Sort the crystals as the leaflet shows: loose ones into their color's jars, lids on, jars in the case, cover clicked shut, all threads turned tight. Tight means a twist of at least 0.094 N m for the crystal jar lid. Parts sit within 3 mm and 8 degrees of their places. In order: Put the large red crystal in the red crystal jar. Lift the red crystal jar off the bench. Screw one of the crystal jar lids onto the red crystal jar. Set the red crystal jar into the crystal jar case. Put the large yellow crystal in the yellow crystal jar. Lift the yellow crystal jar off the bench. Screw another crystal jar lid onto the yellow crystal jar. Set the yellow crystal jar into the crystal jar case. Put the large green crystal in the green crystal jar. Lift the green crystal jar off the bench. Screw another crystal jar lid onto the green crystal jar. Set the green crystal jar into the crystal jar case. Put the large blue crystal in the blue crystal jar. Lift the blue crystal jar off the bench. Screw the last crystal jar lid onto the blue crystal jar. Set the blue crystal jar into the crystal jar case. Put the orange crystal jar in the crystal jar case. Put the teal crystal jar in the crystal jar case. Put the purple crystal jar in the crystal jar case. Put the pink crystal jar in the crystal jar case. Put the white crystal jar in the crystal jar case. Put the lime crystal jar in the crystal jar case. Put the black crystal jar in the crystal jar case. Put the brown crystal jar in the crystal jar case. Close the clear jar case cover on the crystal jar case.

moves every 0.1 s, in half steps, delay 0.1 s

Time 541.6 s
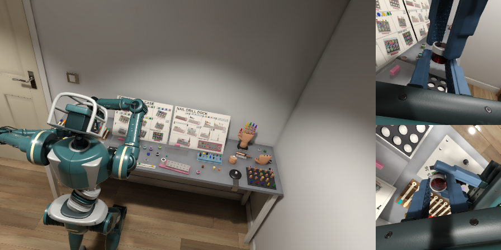C539 R396787563500600499432499427025e467714543 L399791564598500518518500402022e283776517

hold
hold
L500502500500498500521
hold
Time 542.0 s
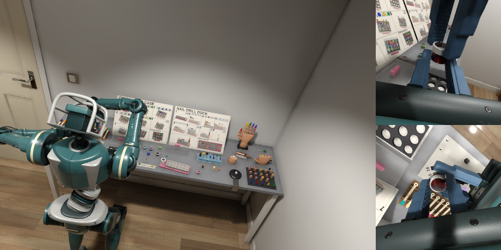C539 R396787563500600500431500428025e466713542 L399791564598500518518500402024e282776517

hold
hold
hold
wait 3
L480500497
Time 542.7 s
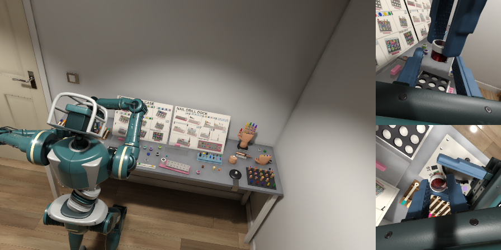C539 R396787563500600500430500429025e466713542 L399791564598500519519500402043e282776516

L458500493
L428500486
R500502500500498500500 L407500483
R507510504500486500500 L395500480
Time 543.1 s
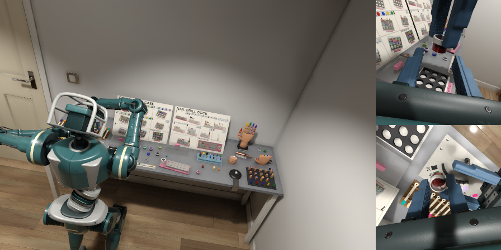C539 R396787563500600500430500429025e466713542 L390791562598500519519500402043e278771509

R517524510500474500500e515512507 L393500479
R532544517500468500500 L393500479
R544560525500466500500 L399502480
R550570529500466500500 L421502487
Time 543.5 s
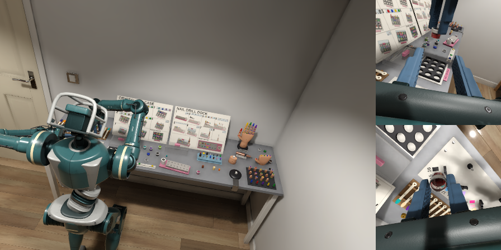C539 R400792565500600500443500418025e469716544 L367791558598500519519500402043e273758494

R551572531500468500500 L449500492
R548574529500468500500 L477500495
R545578526500466500500
R533582518500466500500 L500500500
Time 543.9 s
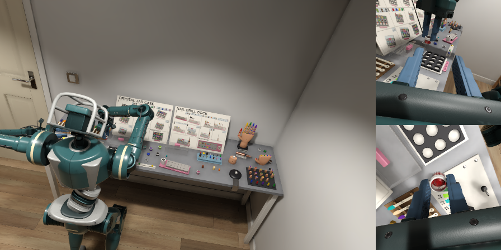C539 R411808571500600500465499406025e477726548 L355791555598500519519500402043e273752488

R519580512500468500500e501544514
R509562505500474500500
R502538501500480500500
R500518500500488500500 L500500500
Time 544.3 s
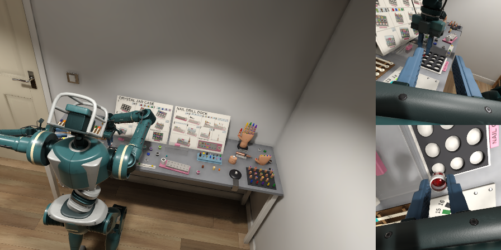C539 R416824574500600499488499401025e479736551 L355791555598500519519500402043e273752488

hold
hold
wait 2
R500504500
R500508500
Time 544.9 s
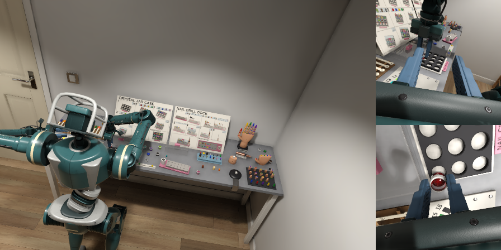C539 R416827574500600499494499400025e479737552 L355791555598500519519500402043e273752488

R500512500
R500516500
R500518500
R500520500
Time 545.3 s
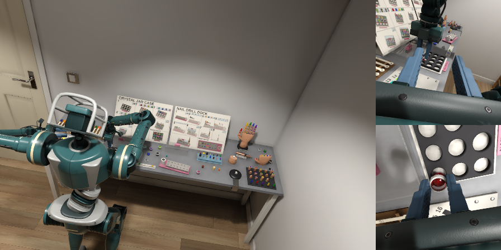C539 R416829574500600499494499400025e479739552 L355791555598500519519500402043e273752488

R500518500
R500514500
R500508500
hold
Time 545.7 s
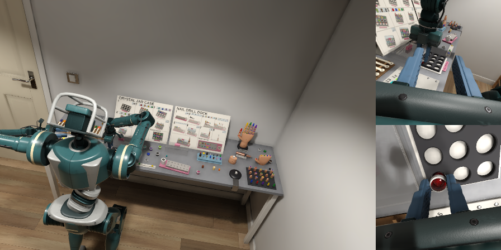C539 R416833574500600499494499400025e478741553 L355791555598500519519500402043e273752488

hold
R498500499502500501510
hold
hold
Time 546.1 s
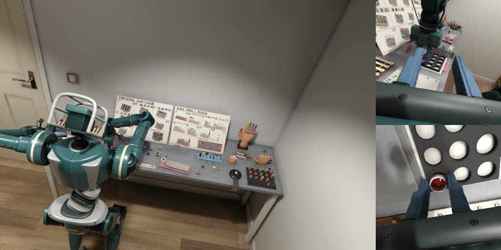C539 R416833574499600500494500400031e478741553 L355791555598500519519500402043e273752488

hold
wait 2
R503484499
R509468496
R534468486498500499500
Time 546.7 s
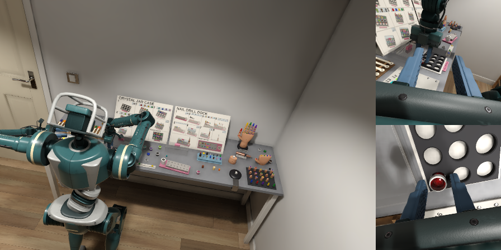C539 R416832574499600500494500400035e478740552 L355791556598500519519500402043e273752488

R564476476498498496500
R587488469500498496500e566474473
R596498465500498496500e575476466
R600502463499496494500e578484461
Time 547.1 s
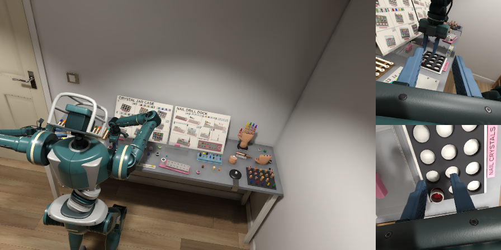C539 R428827569501600500495500400035e490735548 L355791555598500519519500402043e273752488

R599504462e587502455
R601504461498498496500e599528446
R601502461499498494500e603540436
R600502463499496494500e597542426
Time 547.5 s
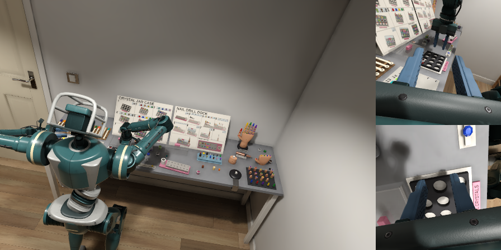C539 R453827560504600499497499400035e515738534 L355791555598500519519500402043e273752488

R599502462499496494500e585534419
R600502463500498496500e577536409
R600504463500498496500e572544399
R598506464499498494500e561542397
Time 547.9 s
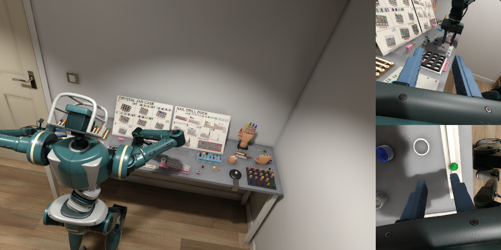C539 R472827553507600500499500400035e529744519 L355791555598500519519500402043e273752488

R592508465499498494500
R567514475499496494500
R537520485
R518514494
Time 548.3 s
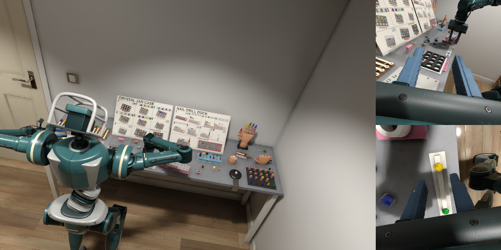C539 R492830546510599500502500400035e540752498 L355791555598500519519500402043e273752488

R506506499501500498500
hold
hold
R500502500500500500490
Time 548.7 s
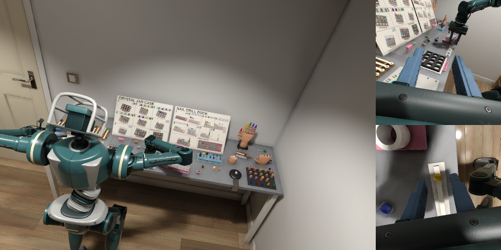C539 R493831546511599500502500400035e540752498 L355791555598500519519500402043e273752488

R502508501
R503514502
R502516501
R502516501
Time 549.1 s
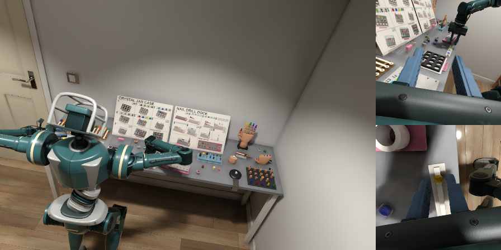C539 R494833546511599500502500400025e540753498 L355791555598500519519500402043e273752488

R500516500
R500512500
hold
hold
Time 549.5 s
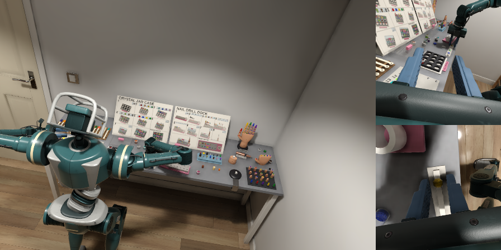C539 R494836546511599500502500400025e539753499 L355791555598500519519500402043e273752488

hold
R500498500500500500475
hold
hold
hold
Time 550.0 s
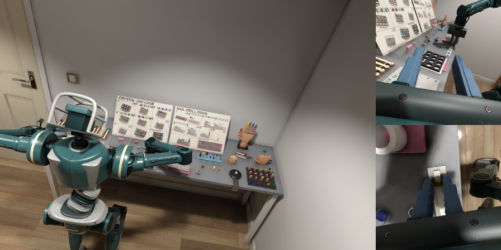C539 R494836546511599500502500400013e539753499 L355791555598500519519500402043e273752488

hold
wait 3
R500488500
R499472502500498500500
R493458507500484500500
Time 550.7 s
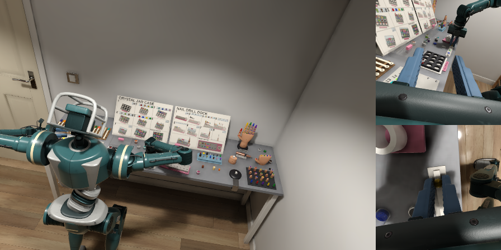C539 R494835546511599500502500400013e540753499 L355791555598500519519500402043e273752488

R486450515498470499500
R470452533498462499500
R455460550500460500500
R448468557500462500500
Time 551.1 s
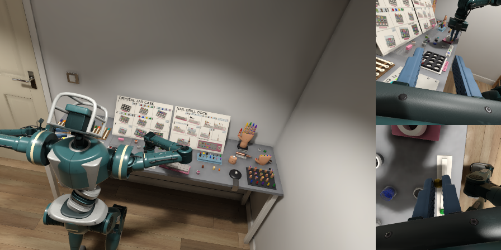C539 R490825550511599502521500402013e539750501 L355791555598500519519500402043e273752488

R448472557500464500500
R461480544500468500500
R475488529502474501500
R490494513502486501500
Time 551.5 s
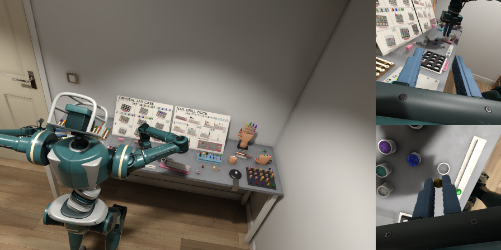C539 R480819561511599505547499412013e532746515 L355791556598500519519500402043e273752488

R498498503
hold
hold
B501501502
B503505509
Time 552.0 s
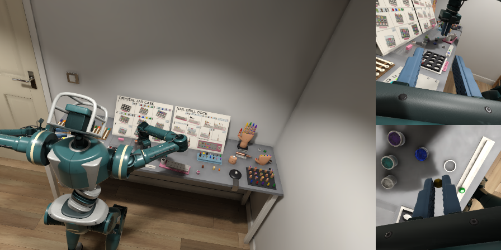C539 R478818563510599506552500415013e532745516 L355791555598500519519500402043e273752488

B507511519
B512518529
B515524538
B517528546
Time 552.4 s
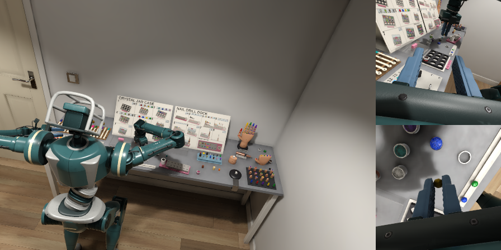C539 R469818570509599507557501418013e525745526 L346791556597500524524500403043e268752484

B519531552
B521534556
B522536559
B522536559
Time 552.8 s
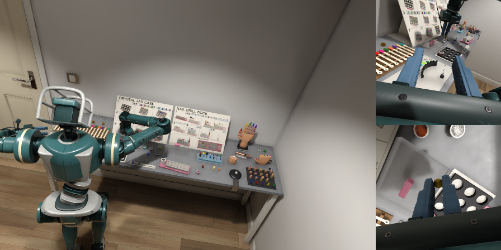C539 R440818587508599508569500427013e501745552 L321791554592500539539500408043e254751472

B522536559
B521534556
B519531552
B517527545
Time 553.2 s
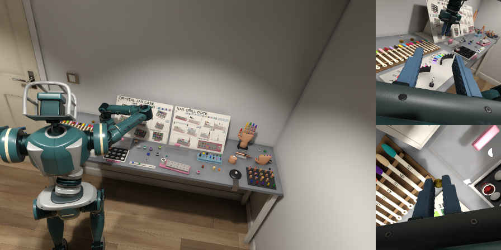C539 R403818601507599509581500441013e470745578 L291791547584500555555500416043e241751454

B515522537
B511517529
B507511519
B504506510
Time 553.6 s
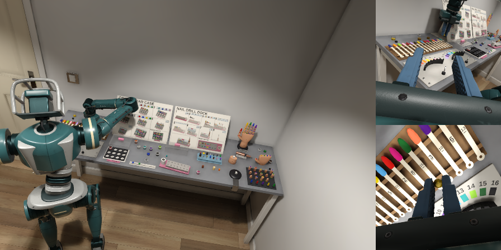C539 R377818607506599510587500451013e446745591 L272791540577500564564500423043e234752442

hold
hold
hold
hold
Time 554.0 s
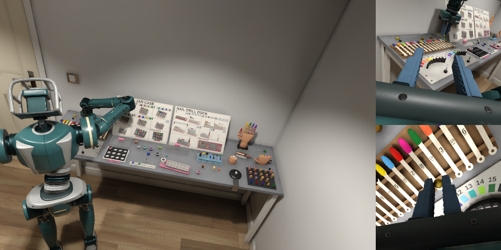C539 R374818607505599510588500452013e443745593 L270791539576500565565500424043e233752440

hold
R488502512500484500500
R473502525500470500500
R451504545500464500500
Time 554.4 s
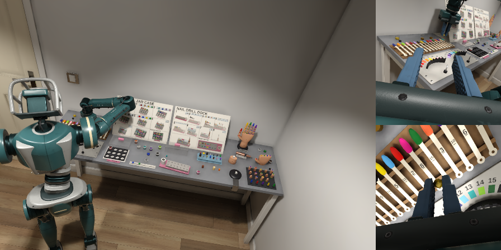C539 R373818608505599511590500456013e442745593 L270791539576500565565500424043e233752440

R433506562500464500500
R426508570500464500500
R425508571502464501500
R425508571502464501500e424502521
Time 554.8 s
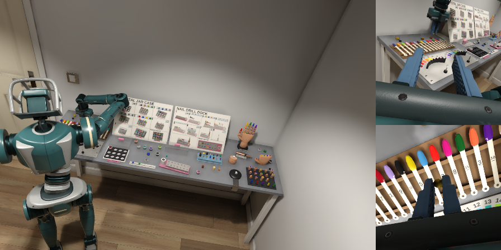C539 R360820620502599511598500482013e429746599 L270791539576500565565500424043e233752440

R425506571502464501500
R424506573502464501500
R424508573502464501500
R425508571502464501500
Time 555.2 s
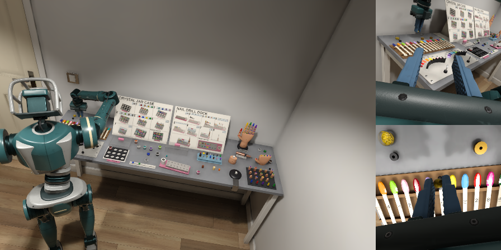C539 R343821636499599511600500509013e411748603 L270791539576500565565500424043e233752440

R430510565502466501500
R446512549502470501500
R468514532502478501500
R485508517502488501500
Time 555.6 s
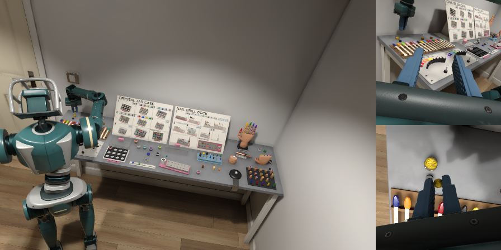C539 R328824649496599510594501534013e392754603 L270791539576500565565500424043e233752440

hold
hold
hold
hold
hold
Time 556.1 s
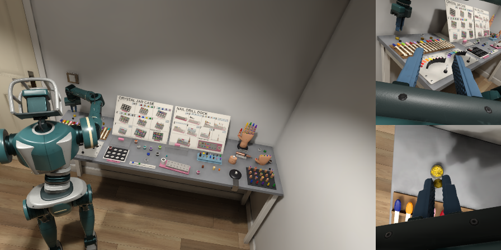C539 R327825651495599511592501539013e390756602 L270791539576500565565500424043e233752440

R497506505
R493516507
R492528505
R499532502
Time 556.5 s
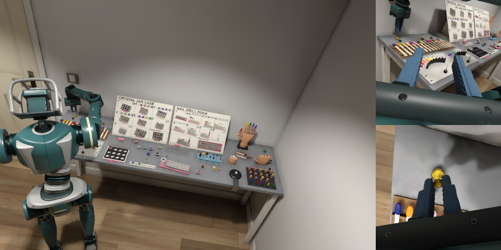C539 R326827652495599511592501539013e388757602 L270791539576500565565500424043e233752440

R502528501501500498500
R500518500
R498510499
hold
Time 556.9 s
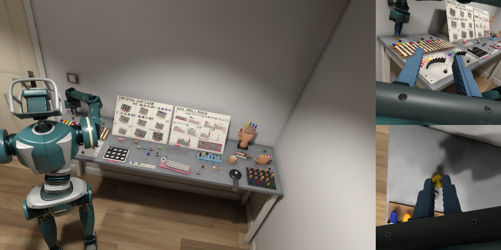C539 R326833652495599511592500539013e386760602 L270791539576500565565500424043e233752440

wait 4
R502500501
hold
hold
hold
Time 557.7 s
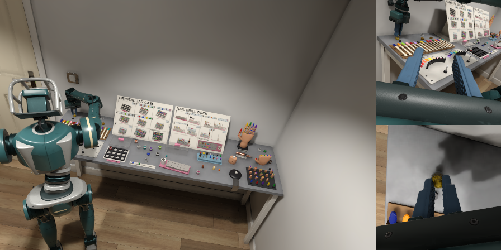C539 R326833652495599511592500539013e386760602 L270791539576500565565500424043e233752440

R500500500500500500520
hold
hold
hold
hold
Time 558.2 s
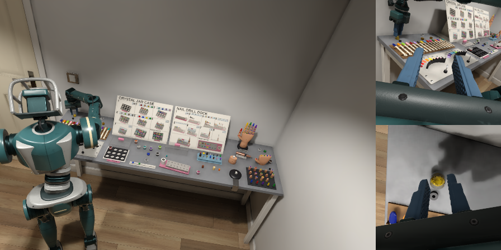C539 R326833652495599511592500539031e386760602 L270791539576500565565500424043e233752440

hold
hold
hold
R501504498
R499506497
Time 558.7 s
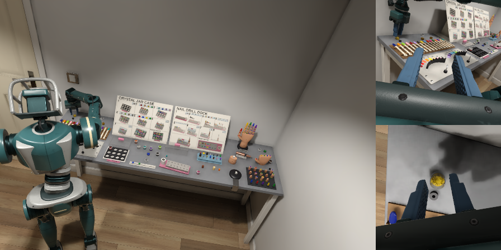C539 R326833652495599511592500539033e386760602 L270791539576500565565500424043e233752440

R499510497
R498510499
hold
hold
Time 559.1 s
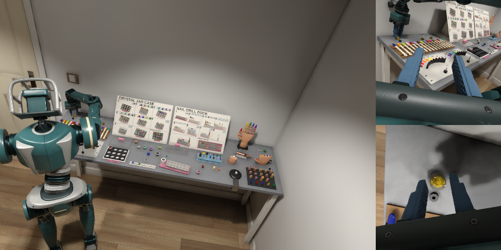C539 R326835652495599511592500539033e386761601 L270791539576500565565500424043e233752440

hold
R501500498500500500467
hold
hold
hold
